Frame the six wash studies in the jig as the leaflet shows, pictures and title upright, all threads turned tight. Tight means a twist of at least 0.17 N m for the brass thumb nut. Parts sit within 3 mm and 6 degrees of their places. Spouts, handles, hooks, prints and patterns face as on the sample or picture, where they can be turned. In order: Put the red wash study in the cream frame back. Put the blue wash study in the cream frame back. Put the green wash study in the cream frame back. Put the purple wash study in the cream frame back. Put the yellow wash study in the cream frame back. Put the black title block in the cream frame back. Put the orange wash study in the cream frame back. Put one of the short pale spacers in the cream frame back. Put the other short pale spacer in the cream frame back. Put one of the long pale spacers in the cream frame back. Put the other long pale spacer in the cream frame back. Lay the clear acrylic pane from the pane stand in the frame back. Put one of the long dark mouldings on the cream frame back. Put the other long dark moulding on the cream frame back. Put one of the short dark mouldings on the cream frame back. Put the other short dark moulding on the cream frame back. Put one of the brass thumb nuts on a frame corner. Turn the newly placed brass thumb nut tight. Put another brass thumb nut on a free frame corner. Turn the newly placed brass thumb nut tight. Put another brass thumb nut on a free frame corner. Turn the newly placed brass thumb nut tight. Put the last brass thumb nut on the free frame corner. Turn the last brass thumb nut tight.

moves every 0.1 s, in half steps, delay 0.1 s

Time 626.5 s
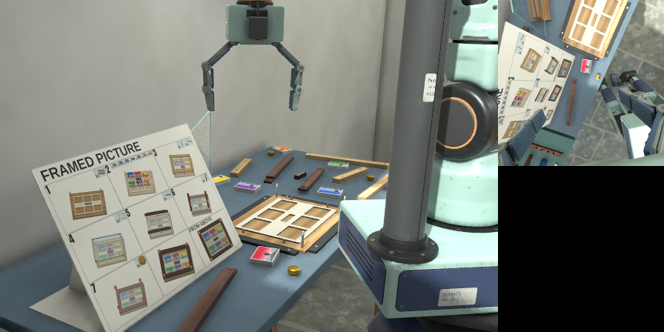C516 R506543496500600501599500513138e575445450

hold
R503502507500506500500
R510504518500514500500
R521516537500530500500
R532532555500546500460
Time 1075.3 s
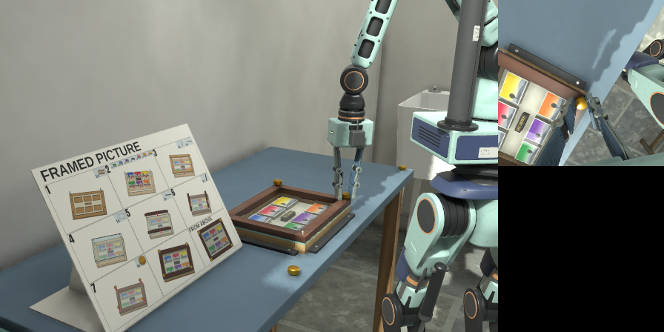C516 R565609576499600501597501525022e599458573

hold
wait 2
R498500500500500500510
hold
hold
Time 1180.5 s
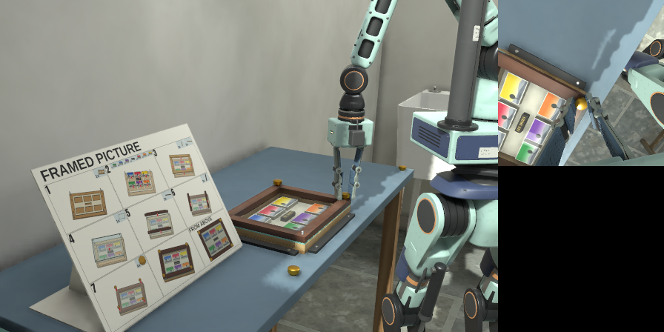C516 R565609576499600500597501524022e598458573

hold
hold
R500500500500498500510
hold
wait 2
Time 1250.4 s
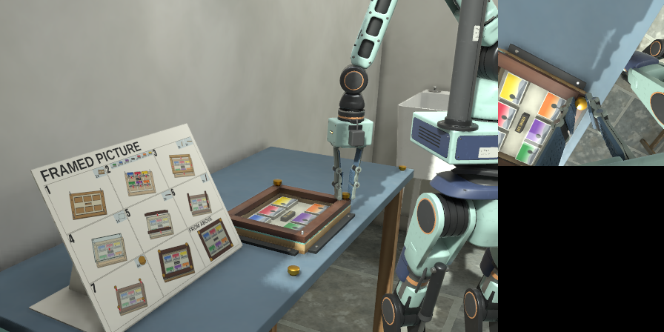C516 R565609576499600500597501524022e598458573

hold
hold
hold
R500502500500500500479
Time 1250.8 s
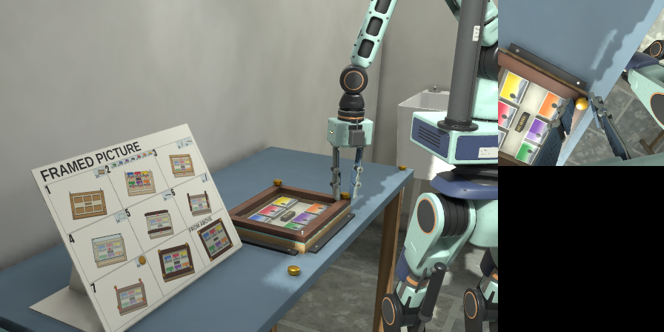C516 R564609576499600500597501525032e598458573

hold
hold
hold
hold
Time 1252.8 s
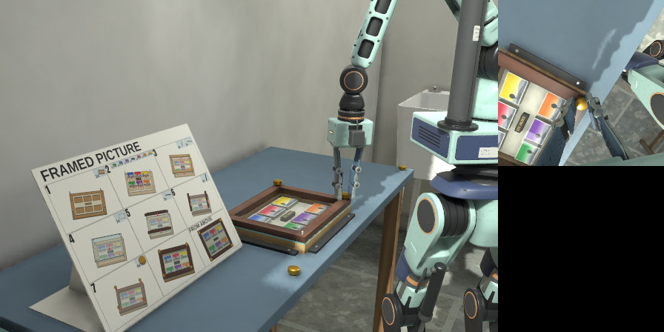C516 R565609576499600500597501525022e598458573

hold
hold
hold
R500502500500500500479
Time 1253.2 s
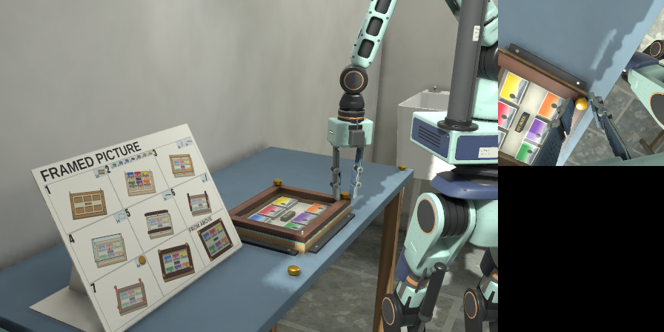C516 R565609576499600500597501525032e598458573

hold
hold
hold
hold
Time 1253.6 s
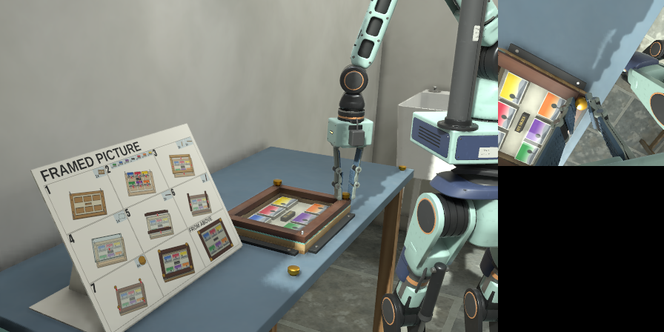C516 R565609576499600500597501525022e598458573

hold
hold
hold
R500500498500500500510
hold
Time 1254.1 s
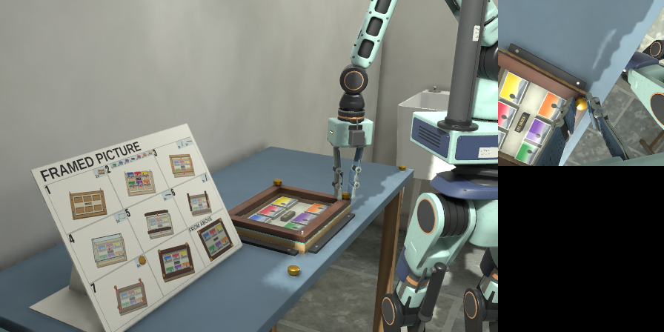C516 R565609576499600500597501525024e598458573

hold
hold
R500502500500500500479
hold
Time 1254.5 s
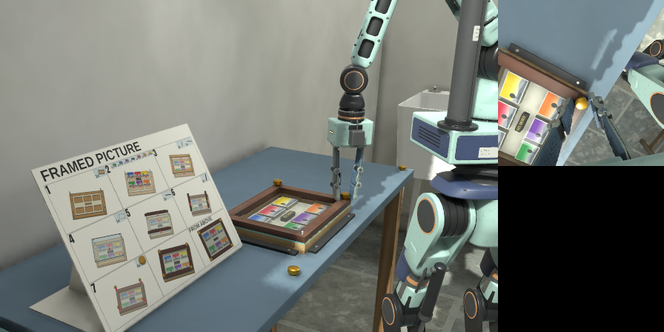C516 R565609576499600500597501525032e599458573

hold
hold
hold
hold
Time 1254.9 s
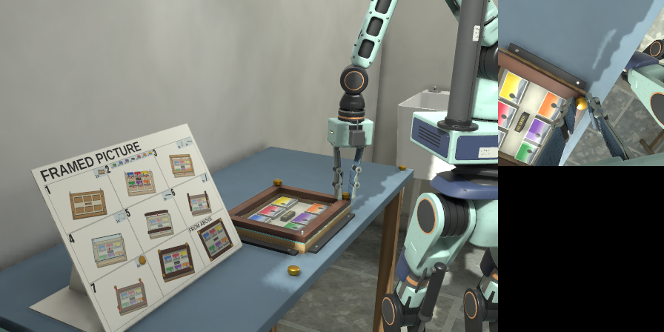C516 R565609576499600501597501525022e598458573

hold
hold
R500500500500500500510
hold
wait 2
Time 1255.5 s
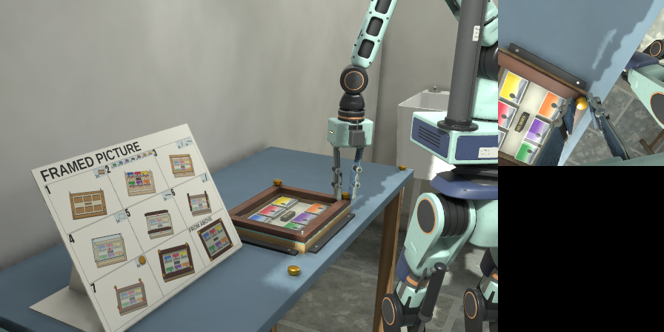C516 R564609576499600500597501525032e599458573

R500502500500500500479
hold
hold
hold
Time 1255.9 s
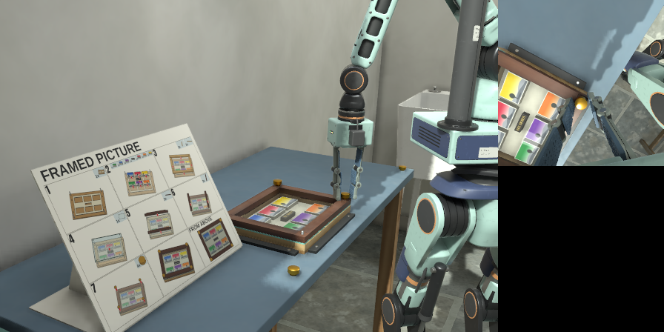C516 R565609576499600500597501525023e598458573

hold
hold
hold
hold
R500500500500500500510
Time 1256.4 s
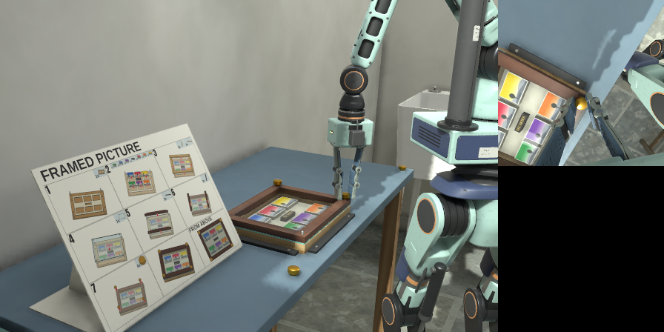C516 R565609576499600501597501525022e598458573

hold
hold
hold
R500502500500500500479
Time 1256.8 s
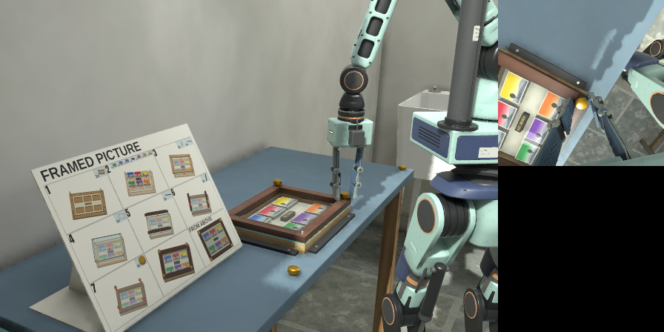C516 R564609576499600500597501525032e599458573

hold
hold
hold
hold
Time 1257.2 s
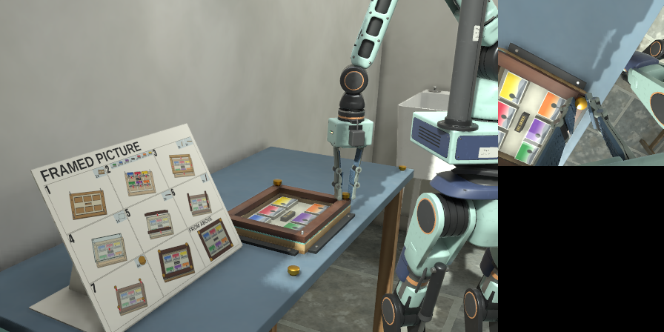C516 R565609576499600501597501525023e598458573

hold
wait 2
R500500500500500500510
hold
hold
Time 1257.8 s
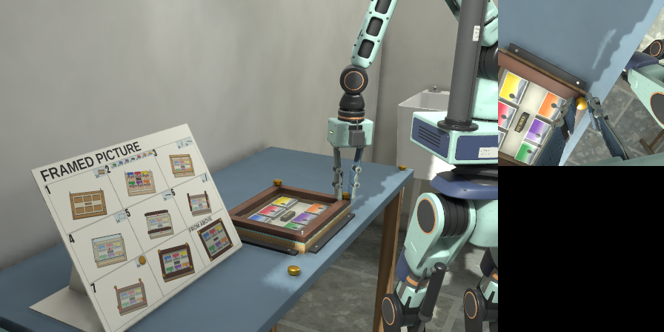C516 R565609576499600500597501525027e598458573

hold
R500502500500500500490
R500502500500500500479
hold
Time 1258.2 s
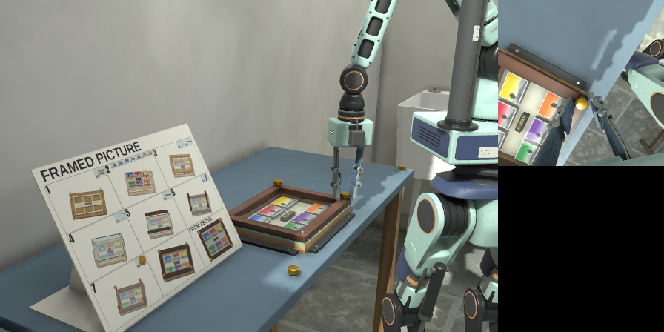C516 R565609576499600500597501525030e598458573

hold
hold
hold
hold
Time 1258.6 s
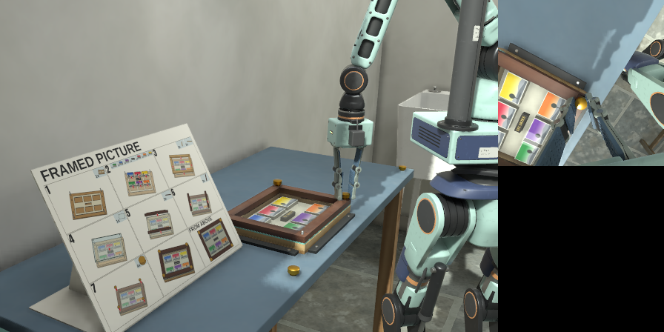C516 R565609576499600500597501525022e598458573

hold
R500500500500500500510
hold
hold
hold
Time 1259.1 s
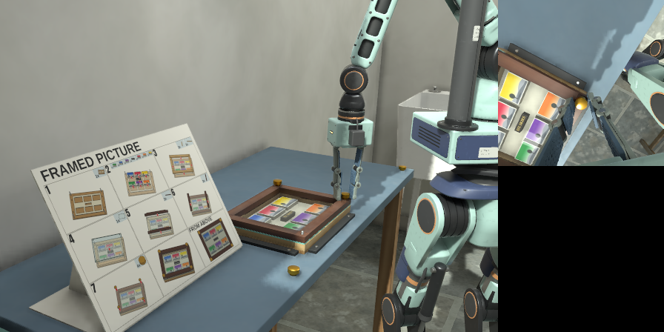C516 R565609576499600501597501525032e599458573

R500502500500500500479
hold
hold
hold
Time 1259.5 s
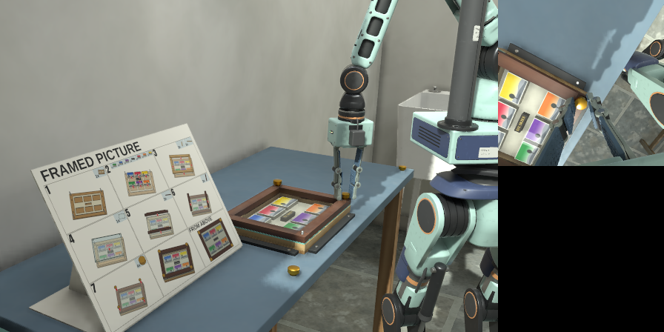C516 R565609576499600500597501525023e598458573

hold
hold
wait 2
R500500500500500500510
hold
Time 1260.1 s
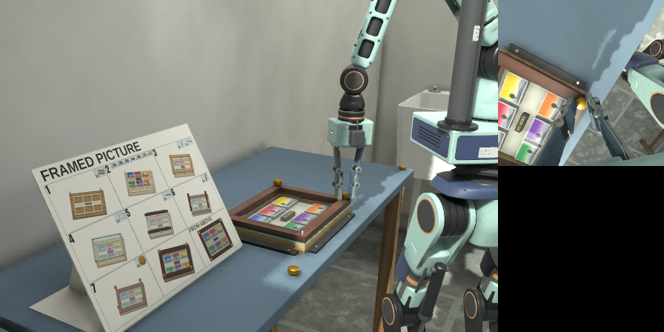C516 R565609576499600500597501525022e598458573

hold
hold
R500502500500500500479
hold
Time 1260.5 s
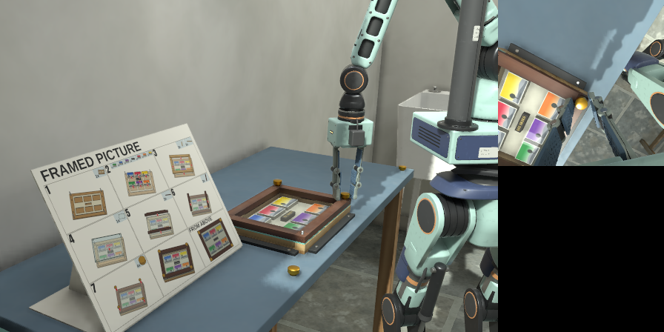C516 R565609576499600500597501525032e599458573

hold
hold
hold
hold
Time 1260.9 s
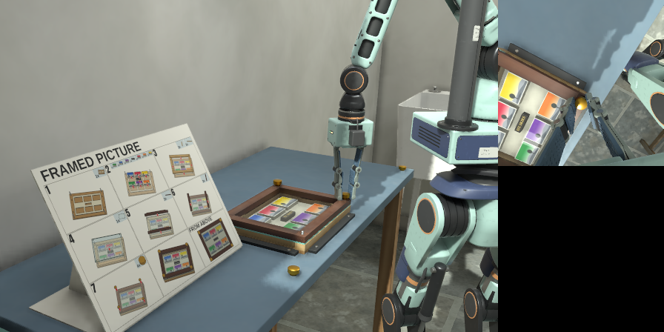C516 R565609576499600500597501525022e598458573

hold
hold
R500500500500500500510
hold
hold
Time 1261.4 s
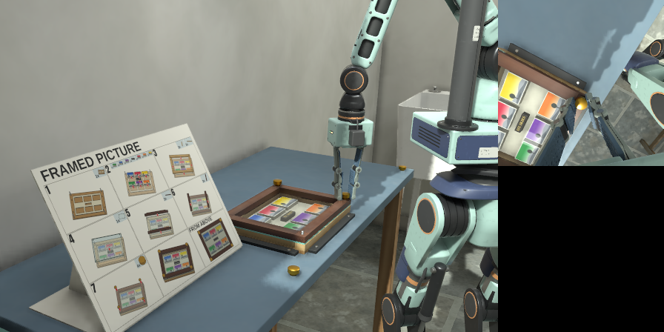C516 R564609576499600500597501525032e599458573

hold
R500502500500500500479
hold
hold
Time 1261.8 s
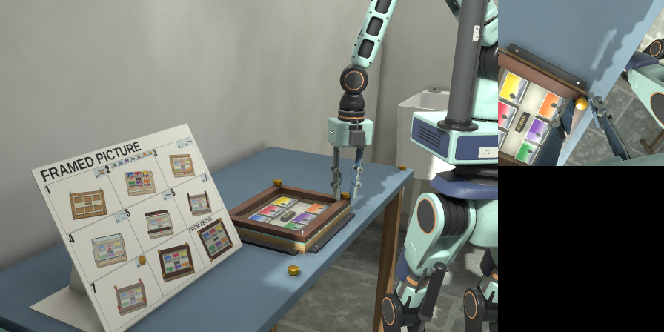C516 R565609576499600500597501525023e598458573

hold
hold
hold
hold
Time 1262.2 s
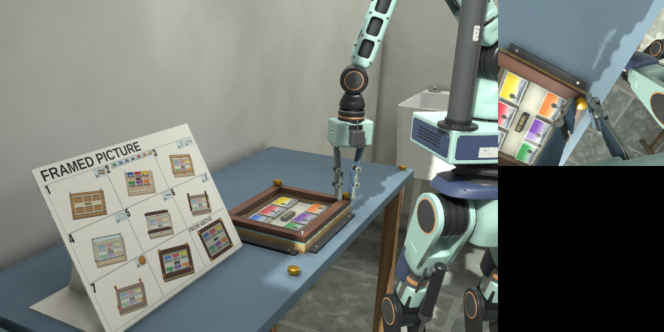C516 R565609576499600500597501525022e598458573

hold
R500500500500500500510
hold
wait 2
R500502500500500500479
